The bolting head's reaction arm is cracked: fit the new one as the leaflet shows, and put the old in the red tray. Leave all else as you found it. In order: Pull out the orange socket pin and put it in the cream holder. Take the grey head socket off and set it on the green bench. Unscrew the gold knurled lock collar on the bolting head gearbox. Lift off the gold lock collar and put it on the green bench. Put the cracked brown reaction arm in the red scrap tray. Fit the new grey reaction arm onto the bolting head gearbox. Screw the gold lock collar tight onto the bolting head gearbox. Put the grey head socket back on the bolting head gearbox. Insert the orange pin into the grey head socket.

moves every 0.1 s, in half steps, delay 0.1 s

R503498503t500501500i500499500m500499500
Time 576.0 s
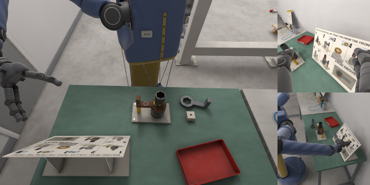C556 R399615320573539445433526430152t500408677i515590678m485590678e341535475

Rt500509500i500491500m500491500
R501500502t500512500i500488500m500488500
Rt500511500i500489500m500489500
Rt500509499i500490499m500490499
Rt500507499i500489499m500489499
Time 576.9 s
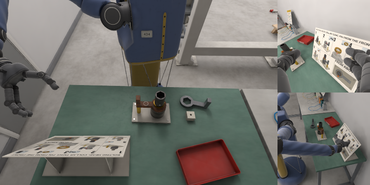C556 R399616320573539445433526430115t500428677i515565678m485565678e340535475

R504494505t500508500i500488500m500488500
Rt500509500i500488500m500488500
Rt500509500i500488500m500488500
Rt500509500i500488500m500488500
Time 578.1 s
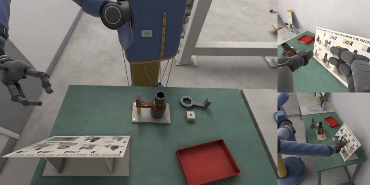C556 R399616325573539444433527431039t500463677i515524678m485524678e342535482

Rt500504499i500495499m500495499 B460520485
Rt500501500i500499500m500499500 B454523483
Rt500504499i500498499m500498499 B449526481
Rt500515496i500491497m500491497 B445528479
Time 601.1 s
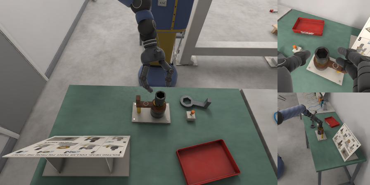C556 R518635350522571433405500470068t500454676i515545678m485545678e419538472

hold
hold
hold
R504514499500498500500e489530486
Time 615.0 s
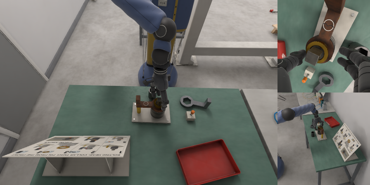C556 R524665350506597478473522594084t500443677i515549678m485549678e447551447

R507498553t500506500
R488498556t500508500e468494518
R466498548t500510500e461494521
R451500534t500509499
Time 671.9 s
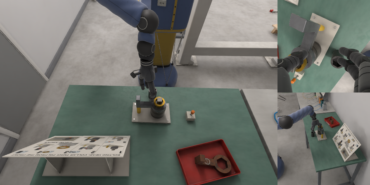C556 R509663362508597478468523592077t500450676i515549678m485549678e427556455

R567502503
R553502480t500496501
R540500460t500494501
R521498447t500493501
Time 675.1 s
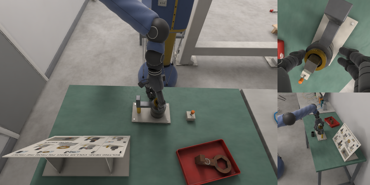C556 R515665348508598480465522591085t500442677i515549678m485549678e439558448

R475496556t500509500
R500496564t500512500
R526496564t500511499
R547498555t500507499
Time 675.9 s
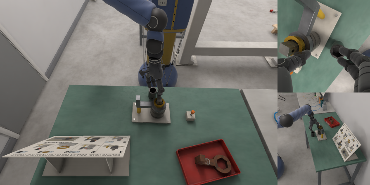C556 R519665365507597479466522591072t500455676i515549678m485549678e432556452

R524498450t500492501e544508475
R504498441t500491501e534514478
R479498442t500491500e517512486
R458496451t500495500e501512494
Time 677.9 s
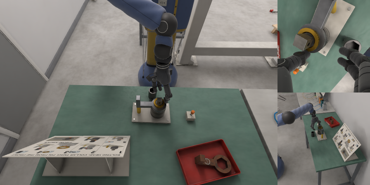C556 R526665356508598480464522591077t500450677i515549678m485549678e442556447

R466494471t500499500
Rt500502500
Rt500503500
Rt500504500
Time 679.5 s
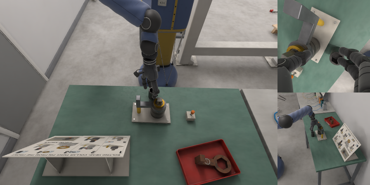C556 R513665364508597478466523591071t500456676i515549678m485549678e429555454

R552496491t500502500i500497500m500497500
R544492472510500502500t500504500i500495500m500495500
R532488457521500507500t500503501
R517486448526500510500i500495500m500495500
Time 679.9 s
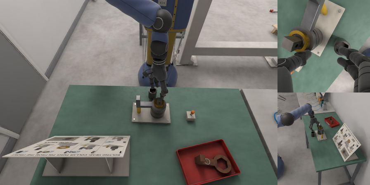C556 R523665363507598482465519592066t500459676i515547678m485547678e438555449

R500486443524500511500i500495500m500495500e618498459
R480488431516502507500i500500501m500500501e603506466
R465492425508504507500t500495500i500497500m500497500
R470496450
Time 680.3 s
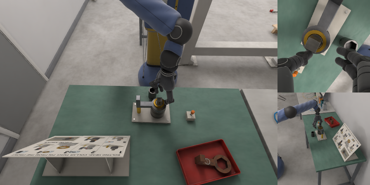C556 R526662350501600499462501593063t500457677i515542678m485542678e462555441

Rm500497500
Rt500501500
R504494505
hold
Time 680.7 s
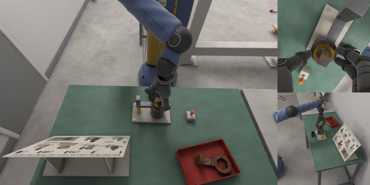C556 R522662344500600500464500593060t500458676i515541678m485540678e468556439

hold
R500500500
R500502500
hold
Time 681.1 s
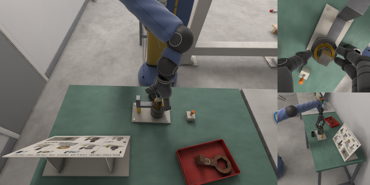C556 R522662344500600500464500593060t500458676i515541678m485540678e468556439

R501498502
hold
hold
R503498503500468500500
R504498502500436500500t500504500i500496500m500496500
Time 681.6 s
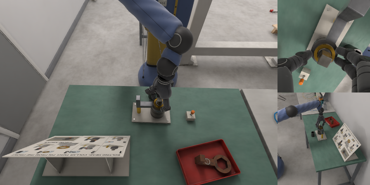C556 R522663343500600500464500593060t500458676i515541678m485540678e468556439

R504496502500426500500i500495500m500495500
R503496503500430500500t500500501i500500501m500499500
R503496503500458500500t500506499i500495499m500495499
R501496502500492500500t500515496i500489497m500489497
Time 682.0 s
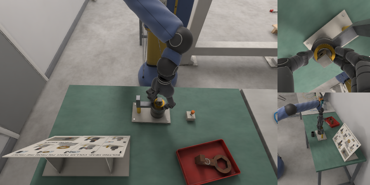C556 R522663344500600500423500563054t500461677i515538678m485537678e470552440

R501498502500532500500t500521494i500484496m500484496
R501498502500562500500t500516495i500488497m500487497
R500498500500576500500t500515497i500487498m500487498
R501500502500578500500t500517495i500485497m500485497e495526491
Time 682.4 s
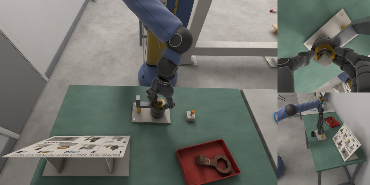C556 R522663344500600500435500576049t500465676i515536677m485536677e469554439

R501500502498578501500t500527491i500478495m500477494e505508496
R501500502498578501500t500530489i500476493m500475493
R501500502500572500500t500531489i500475493m500474493e506510495
R500500503500566500500e510502497
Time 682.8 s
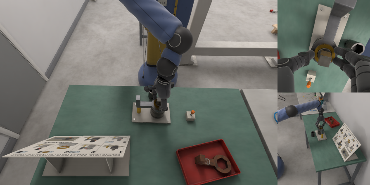C556 R522663343500600500490500599048t500465676i515535677m485535678e468557439

R501498502500558500500
R507500502500550500500i500478494m500472492
R510502500500544500500t500528490m500469491e511510494
R513502500502538499500i500479494m500471492e517500496
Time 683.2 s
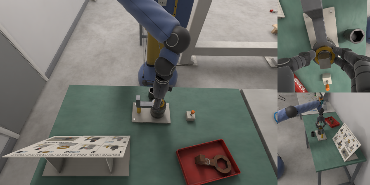C556 R520662344500600499531501595045t500468675i515532677m485539679e466557439

R514504499502530499500e516506495
R512508496502522499500t500519493i500483495e511516491
R509510495500514497500e504516492
R509510495499508498500e501514494
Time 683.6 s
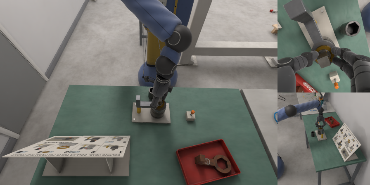C556 R520661344499600500550500587034t500475673i515528676m485535677e468555439

hold
hold
Rt500517494i500485495m500479495
Rt500504499i500495498m500490498
Rt500489503i500507501m500503501
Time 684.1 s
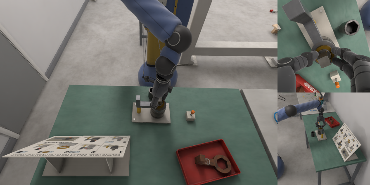C556 R520661344500600501552499586033t500475673i515529677m485533677e469555439

Rt500483503i500512501m500507501
Rt500480504i500513502m500508502
Rt500478504i500512502m500507501
Rt500485502i500504500m500503500
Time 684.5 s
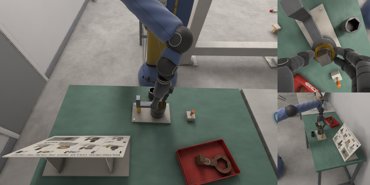C556 R522663343500600500553500585058t500460676i515540678m485540678e469556439

Rt500499500i500501500m500501500
R502498506498484501500t500505499
R504498505500456500500i500499500
R504498502500438500500
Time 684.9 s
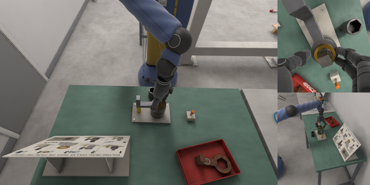C556 R521663343500600500545500589063t500456677i515542678m485541678e468555439

R504498502500432500500
R504498502498446501500
R501498502498476501500
hold
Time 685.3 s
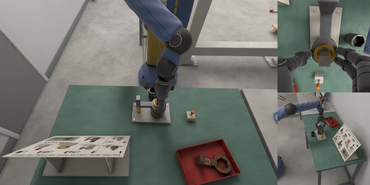C556 R522663343500600500504500600061t500457676i515541678m485541678e471552440

R501498502500500500500
Rt500504500i500495500m500495500
hold
Rt500504500i500500501
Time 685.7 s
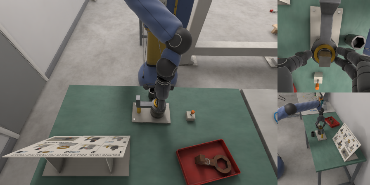C556 R521663343500600501504499600058t500459676i515541678m485539678e471552440

Rt500504500i500501500m500496500
Rt500504500i500501500m500501500
Rt500504500
Rt500510498i500490498m500491498
Rt500521494i500480496m500481496
Rt500530489i500472493m500473493
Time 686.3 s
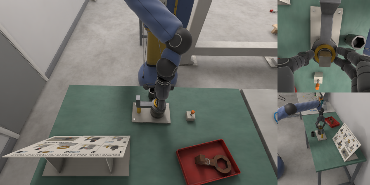C556 R521663343500600500504500600053t500464676i515541678m485537678e471552440

Rt500530489m500475493
Rt500532488i500477494m500473492
hold
R503498503498506501500
R503498503498514501500
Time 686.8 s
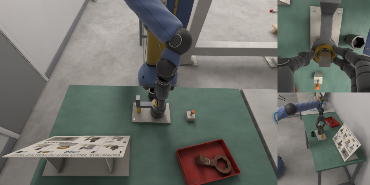C556 R521663343500600501504499600048t500465676i515536677m485536677e471552440

R503498503499524498500
R501498502499534498500
R504498502500538500500
R506498501498538501500
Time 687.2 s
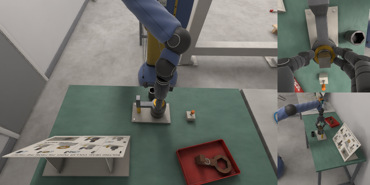C556 R521663344500600500522500598048t500465676i515534677m485537678e469553440

R508498501498534501500i500481495m500470492
R510498500500528500500e503514495
R512498498500520500500e508512494
Rt500530489i500480494m500471492e508510494
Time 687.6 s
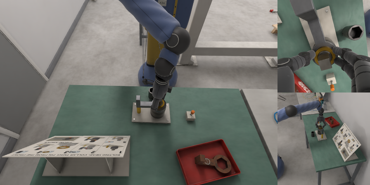C556 R519663344500600500540500592046t500467675i515532677m485539678e468555439

R514498499499508498500
hold
hold
Rt500515496i500490497m500485497
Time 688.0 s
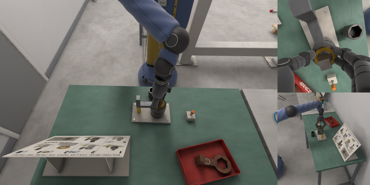C556 R519663344500600500542500591046t500467675i515531677m485539678e467555439

Rt500499500i500500501m500499500
R516498497500506500500t500499500i500502500m500501500
Rt500498500i500502500m500502500
Rt500498500i500501499m500504500
Rt500498500i500500499m500505500
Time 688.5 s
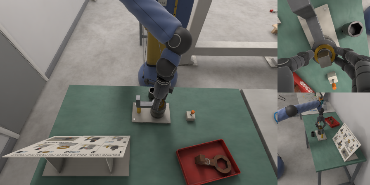C556 R521663343500600501543500590053t500463676i515537678m485540678e469555439

hold
Rm500501500
R503486503t500493500i500507500m500503500
R503464503i500509500m500501500
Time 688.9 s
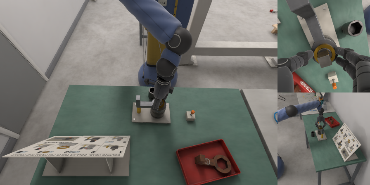C556 R521663343500600500544500590057t500462676i515538677m485544678e468556439

R503438503t500493501
R504420505498496501500i500503501
R499432518493480501500e486456524
R493468542486454498500e429458539
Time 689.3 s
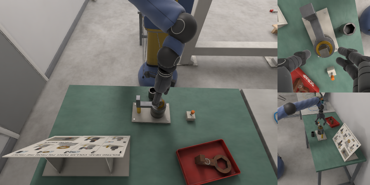C556 R521650344500600499541501591069t500454677i515546678m485545678e469549441

R487496557478434498500i500499500e394468550
R488508558473422501500e389476553
R490514557471416505500e397482554
R494518553469414509500e409484553
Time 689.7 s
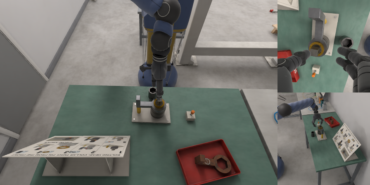C556 R518649355504598482490519598069t500454677i515545678m485545678e450540453

R494520551467414514500e416488552
R492520550464416519500e424492549
R492520550464418522500e423506544
R490522549462420526500e415532535
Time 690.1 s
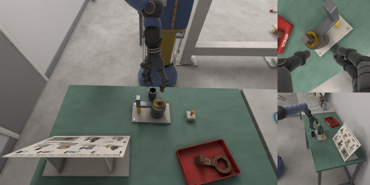C556 R517654365511591461431535563069t500454677i515545678m485545678e432535464

R490526549461422531500e420538531
R490528549459426535500e435528531
R493530549459430538500e444526529
R493536549463440537500e430564518
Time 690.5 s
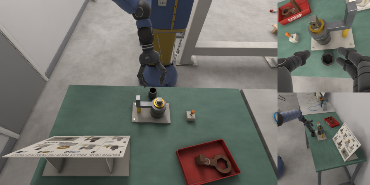C556 R514660375518580443403524503069t500454677i515545678m485545678e417540472

R494542543466450535500e414608508
R493538526478468523500e430602502
R498530510491486508500e460570499
R503514503e482536499
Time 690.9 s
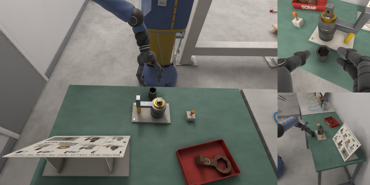C556 R513668382522571433405500469069t500454677i515545678m485545678e403556474

R505502503500500500500e490518500
hold
hold
hold
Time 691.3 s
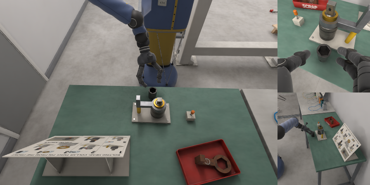C556 R513669382522571433405500469069t500454677i515545678m485545678e401560474

hold
hold
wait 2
R507508492500502500500
R509522482500506500500
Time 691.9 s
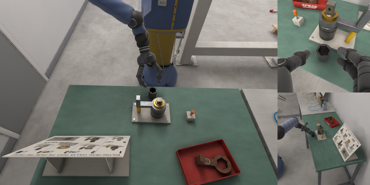C556 R513669382522571433405500469069t500454677i515545678m485545678e401560474

R512534480
R511538481500504500500
R507536484
R506534488t500504500i500496500m500496500e505528483
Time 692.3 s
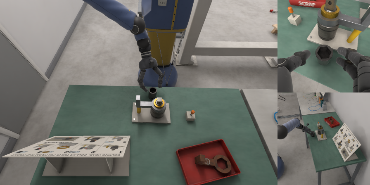C556 R515676378520571433404500472069t500454677i515545678m485545678e405564468

R503528495t500512500i500488500m500488500e504518489
R504518499t500512500i500488500m500488500e499516493
R503506500t500512500i500488500m500488500
R501500502t500504500i500497500m500497500
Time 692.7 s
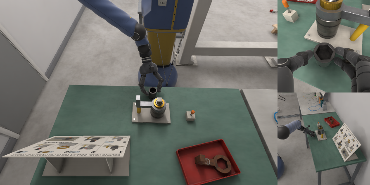C556 R515683376520571432404500473052t500463677i515536678m485537678e407567465

Rt500508497i500494498m500494498
Rt500520493i500485496m500485496
Rt500531487i500476492m500476492
hold
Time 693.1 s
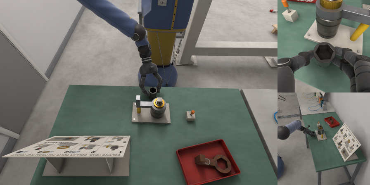C556 R515683375520571432404500473045t500466676i515533678m485533678e407568465

Rt500532488i500475492m500475492
hold
hold
R503482503t500531488
R503466503
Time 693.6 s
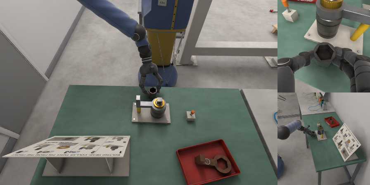C556 R515683376519571433404500472043t500467676i515533678m485533677e407568464

R503448500
R502434499
R505418493500498500500e498462522
R506404482498496501500e500454526
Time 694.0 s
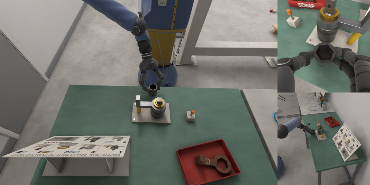C556 R515673375520571433404500472043t500467676i515533678m485533677e406563467

R508396468498496501500e505454522
R511394456500496500500e510458515
R514400440500496500500e517466505
R516410428500494500500e522476495
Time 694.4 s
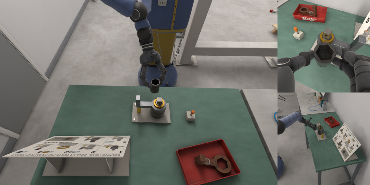C556 R517651367522571433405500469043t500467676i515533678m485533677e408552472

R518428424e529484485
R515448426e531494478
R513474443497498500500e525504477
R510496461
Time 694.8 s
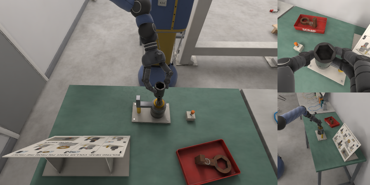C556 R520639350524572434406500467043t500467676i515533678m485533678e415547469

R506508482
R502512496
R501506504
hold
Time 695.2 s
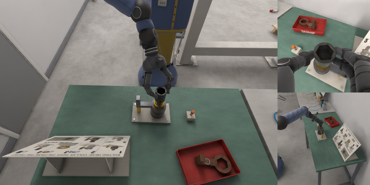C556 R521642345524571434406500466043t500467676i515533678m485533677e417549466

hold
hold
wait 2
R503496503501500502500
R504500502503502503500
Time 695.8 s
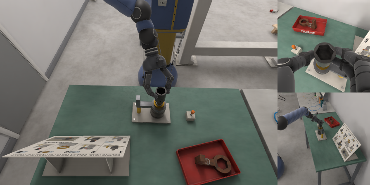C556 R521642346524571434406500466043t500467676i515533678m485533677e417549466

R505502503
R504506505
R501506504
R500506503
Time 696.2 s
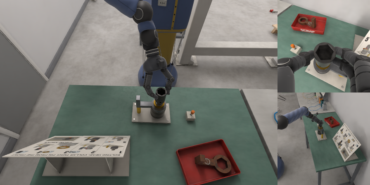C556 R522644346523572434406500467043t500467676i515533678m485533677e418549465

hold
R503496503
hold
hold
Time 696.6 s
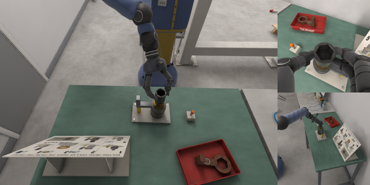C556 R521646345523572434406500467043t500467676i515533678m485533677e418550464

hold
hold
R503492503
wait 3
R502504506
R502516506
R503520503
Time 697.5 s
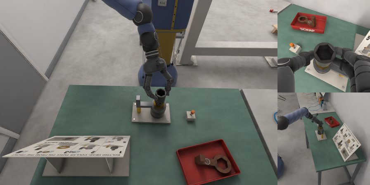C556 R521647346523572434406499467043t500467676i515533678m485533678e418551464

R503518503
R501508504
hold
hold
